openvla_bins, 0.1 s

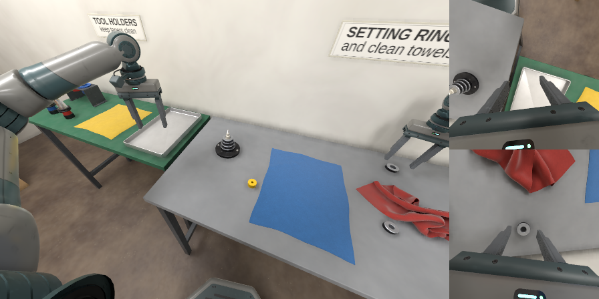R 716 46 642, -1 73 68, -80 -41 43, 70. L -284 -99 620, 0 73 68, -100 3 -4, 85. Base. Camera 1350, 0 -73 -68

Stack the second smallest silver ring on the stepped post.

128 128 128 128 128 128 140 128 128 128 128 128 128 169 128 128 128
